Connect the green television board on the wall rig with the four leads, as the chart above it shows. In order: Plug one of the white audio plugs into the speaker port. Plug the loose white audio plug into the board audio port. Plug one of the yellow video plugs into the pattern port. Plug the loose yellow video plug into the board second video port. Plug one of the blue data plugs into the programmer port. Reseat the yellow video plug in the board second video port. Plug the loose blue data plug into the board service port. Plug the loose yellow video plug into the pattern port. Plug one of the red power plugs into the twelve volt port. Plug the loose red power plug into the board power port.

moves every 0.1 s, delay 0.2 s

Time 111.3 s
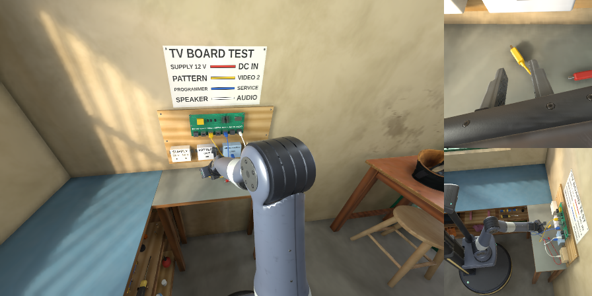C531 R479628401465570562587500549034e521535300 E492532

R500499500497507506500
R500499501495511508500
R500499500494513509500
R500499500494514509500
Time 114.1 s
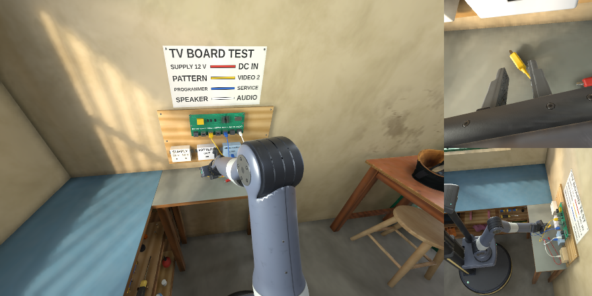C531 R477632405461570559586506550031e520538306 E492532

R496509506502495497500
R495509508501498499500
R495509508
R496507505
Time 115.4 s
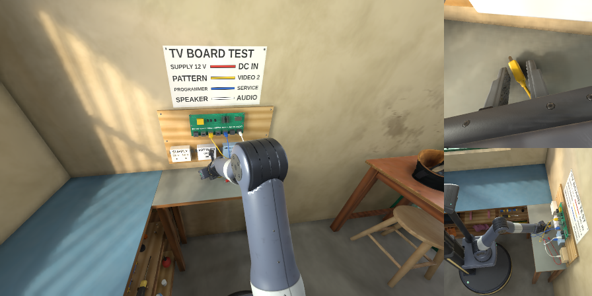C531 R474638410459570558582500558017e518543313 E492532

hold
hold
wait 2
R501497498500500499500
R501495497501501498500
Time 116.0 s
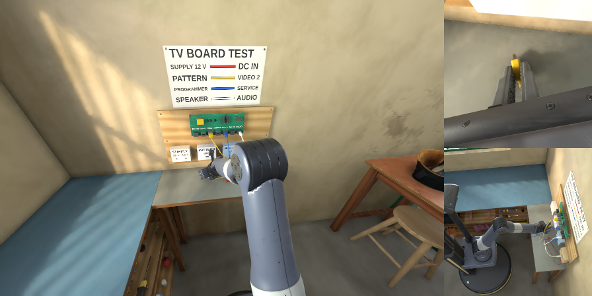C531 R474638410459570558582500558011e518543313 E492532

R502492495502501496500
R502489493502501494500
R502487492502502493500
R502488492503502493500
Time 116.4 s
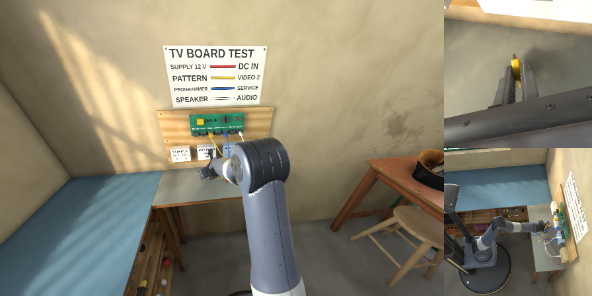C531 R474635408464571560582494557011e518541309 E492532

R503490494503502493500
R502493495503502492500
R502494496503502492500
R502494496504502492500
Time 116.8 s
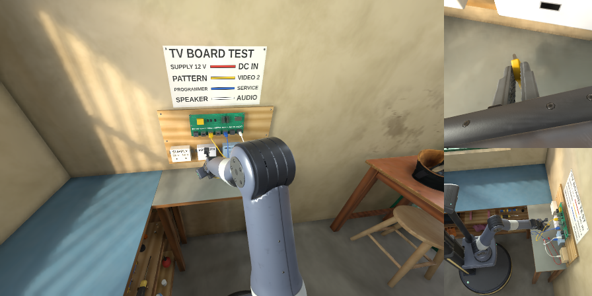C531 R475631406473572564582482554011e517538305 E492532

R502494496504503491500
R502493495504503489500
R503492494505504487500
R503491494506504486500
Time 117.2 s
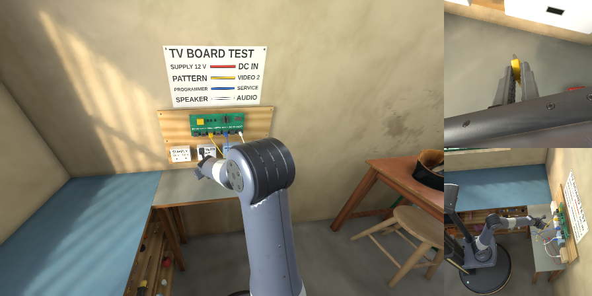C531 R475629404486571569580468550011e515537302 E492532

R503489493507504484500
R504488493507505483500
R503488492507505483500
R503488492507505483500
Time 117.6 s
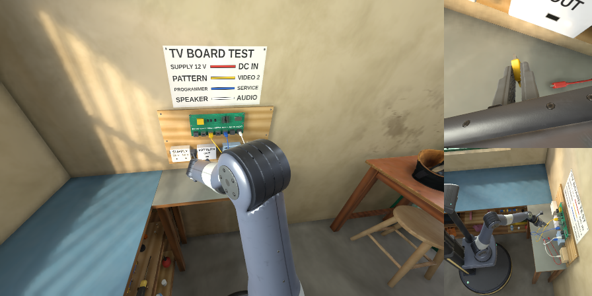C531 R477624401506565576573445541011e511537299 E492532

R503488492507505483500
R503488493507504483500
R504488496507504483500
R504488499506505483500
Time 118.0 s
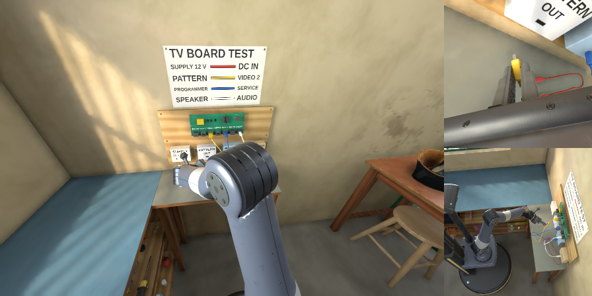C531 R478619398527552581559425530011e506538298 E492532

R505488502506505483500
R506489504507505483500
R506488506507504483500
R506488506507504483500
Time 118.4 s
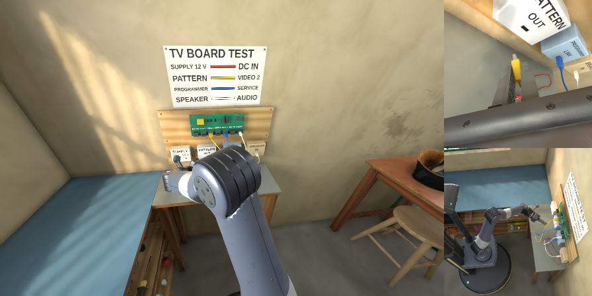C531 R479614399544535583538409518011e500542301 E492532

R506488506507505483500
R505488506507505483500
R504489506507504485500
R504490505506503486500
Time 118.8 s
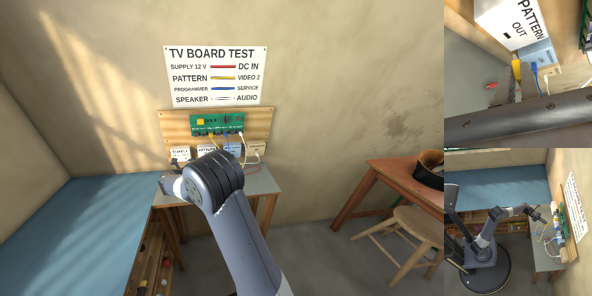C531 R481609402555514582515401507011e494547306 E492532

R504493503504503490500
R503495501503502494500
R502497500
R501498500500500499500
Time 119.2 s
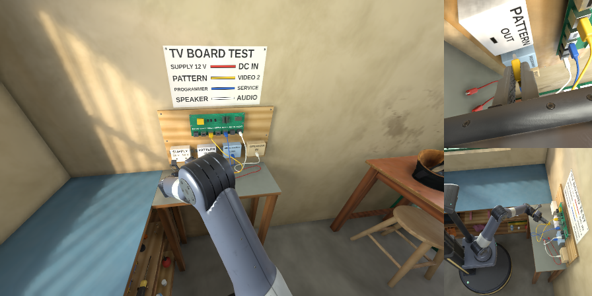C531 R482606403560500580500400500011e491551309 E492532

hold
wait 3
R502499499
hold
hold
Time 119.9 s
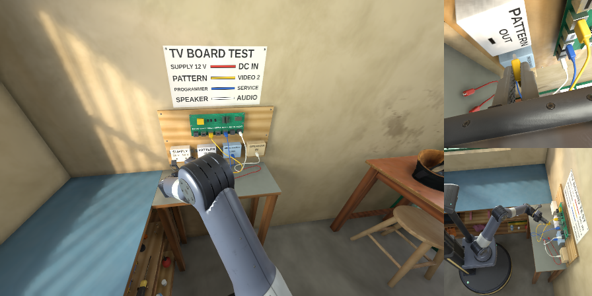C531 R482606403560499580499400500011e491551309 E492532

hold
R501502502
R499506504
R497511507
R496514509
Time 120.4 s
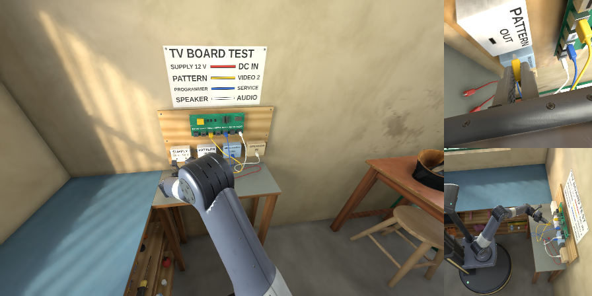C531 R482607404560499580499400500011e491552310 E492532

R496512511
R497508510
R498504509
R499500508
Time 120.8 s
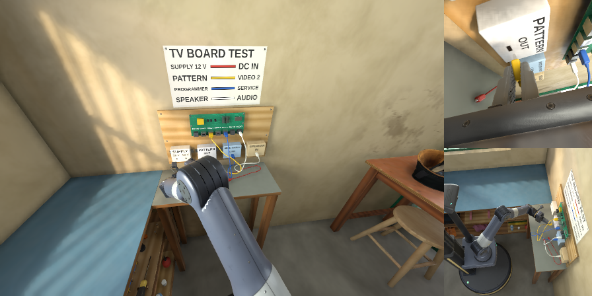C531 R480613409560499580499400500011e488557314 E492532

R500499507
R500499506
R501499506
R501499506
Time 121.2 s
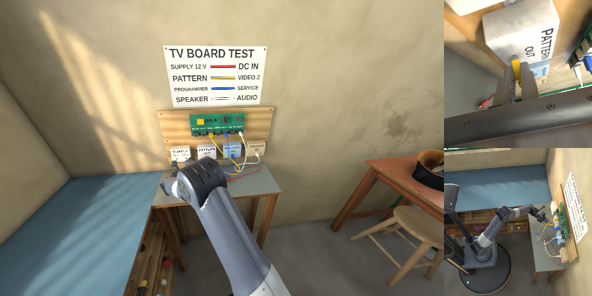C531 R479613412560499580499400500011e487559316 E492532

hold
hold
R500499507
R500499510
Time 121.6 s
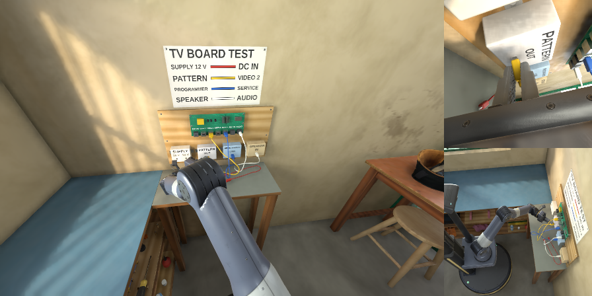C531 R479613412561499579499400500011e487560317 E492532

R500499511
R500499510
R500499511
R500499510
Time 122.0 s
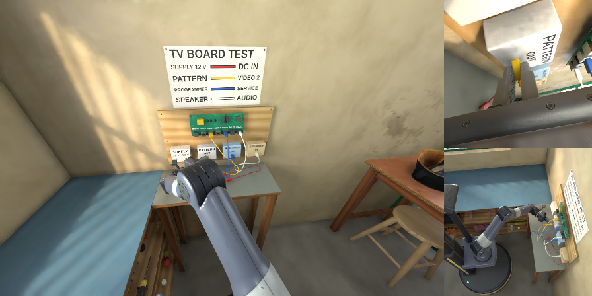C531 R479613414561499579499400500011e487561318 E492532

R501499507
R501499503
R502499500
R502499499
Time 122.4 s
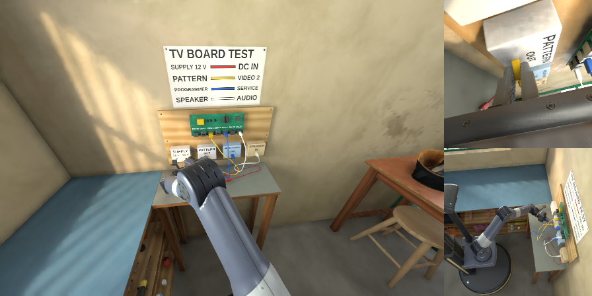C531 R479613413561499580499400500011e487560317 E492532

R502499499
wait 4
R502499498
hold
hold
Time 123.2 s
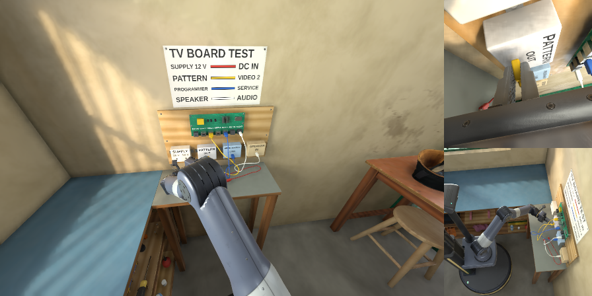C531 R479613413559499581499400500011e488559316 E492532

R502499498500501500513
hold
R501499498
hold
R499499498
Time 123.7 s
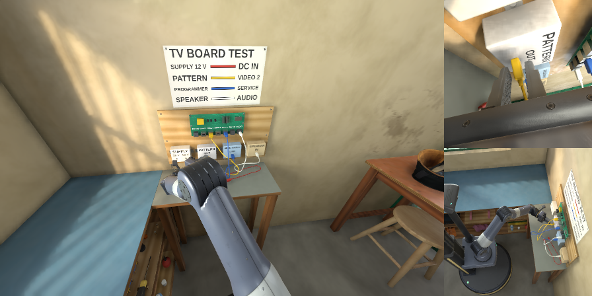C531 R479613413560499580498400500024e487559316 E492532

R497499495
R494499488
R491499480500500501500
R491499473499500502540
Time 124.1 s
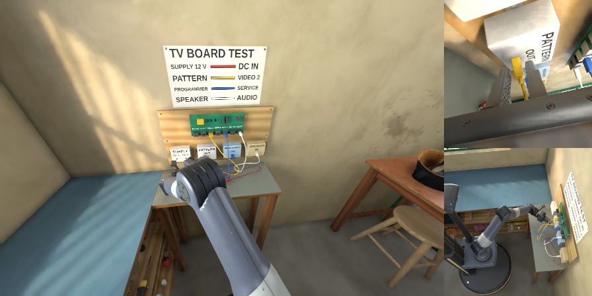C531 R478613410560499580498400500024e487559315 E492532

R495498469499500505540
R499498468498499509540
R502498472496499514540
R504498475495499517540
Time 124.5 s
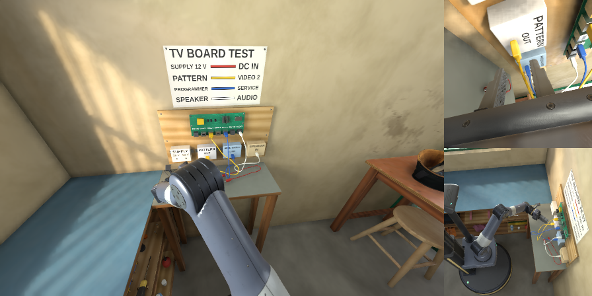C531 R475613398559505581506400502044e487553307 E492532

R505498477495499518537
R505497478494499518500
R504497479494499518500
R504497478495499518500
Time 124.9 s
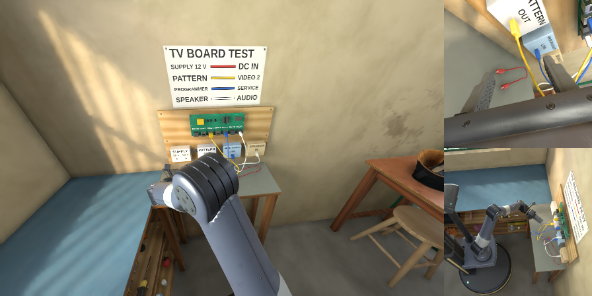C531 R476612388554526580531406510080e495543298 E492532

R504497477494499518500
R504497478494499518500
R504497478494499519500
R505497479495499519500
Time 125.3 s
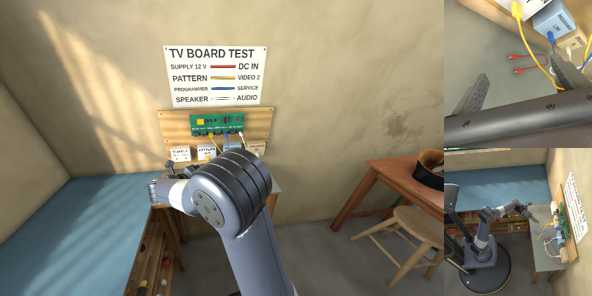C531 R478611378542546578555419518090e506535288 E492532

R508498480495499518500
R513499481494499518500
R518500483494499518500
R522501484494499519500
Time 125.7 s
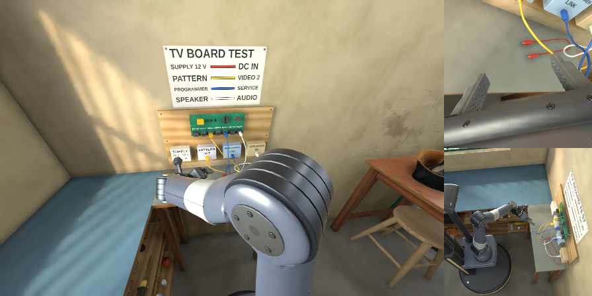C531 R481611369526561574575438525090e519529278 E492532

R523502485495499518500
R523502486495499517500
R523502486494499518500
R523502486494499518500
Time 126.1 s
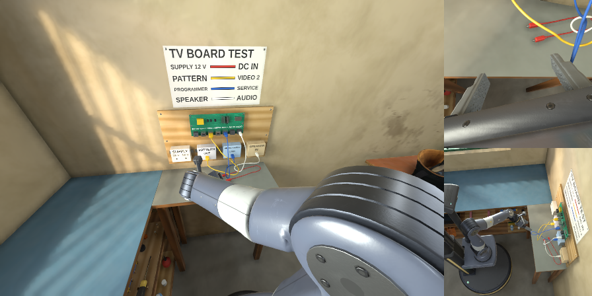C531 R490611363507572569588463530090e533527265 E492532

R520501487495499516500
R518501488496499514500
R517500490496499513500
R513500492497499510500
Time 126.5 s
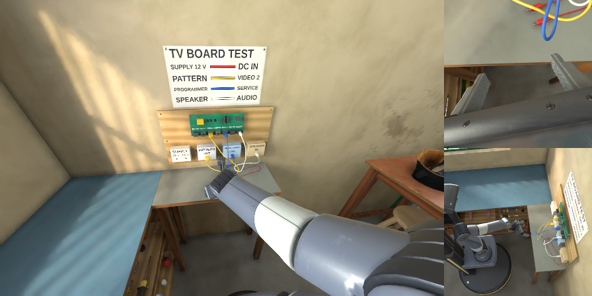C531 R499612357487576563594488533090e539528252 E492532

R509500495498500507500
R504500497
R502500499499500501500
hold
